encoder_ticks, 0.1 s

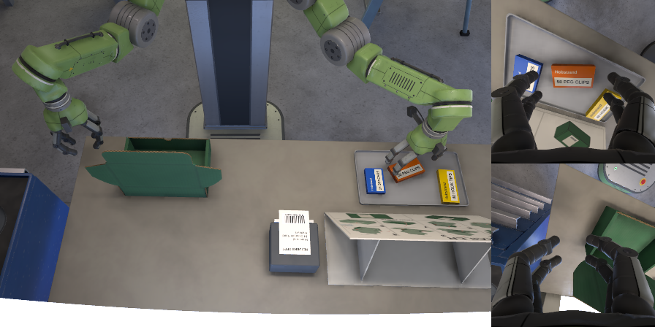R joints 29 -23 71 72 71 -153 -71, 433 -364 980, 13 4 -99, -33 94 0, 39, tips 18 -28 147, 18 28 146, -18 28 147, -18 -28 146. L joints 41 4 43 59 131 133 21, 436 504 890, 1 1 -100, -36 93 0, 106, tips 19 61 147, 18 -61 146, -18 -61 147, -18 61 146. Torso joints 762. Base. Camera 960 51 1898, -45 0 -89, 0 100 0
2379,1788,2853,2871,2854,306,1237,39,18,-28,147,18,28,146,-18,28,147,-18,-28,146,2515,2099,2535,2715,3544,3558,2289,106,19,61,147,18,-61,146,-18,-61,147,-18,61,146,762,0,0,2048

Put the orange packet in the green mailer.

2379,1788,2853,2871,2854,306,1237,39,18,-28,147,18,28,146,-18,28,146,-18,-28,146,2516,2122,2474,2711,3591,3486,2335,99,19,59,147,18,-59,146,-18,-59,147,-18,59,146,762,0,0,2048
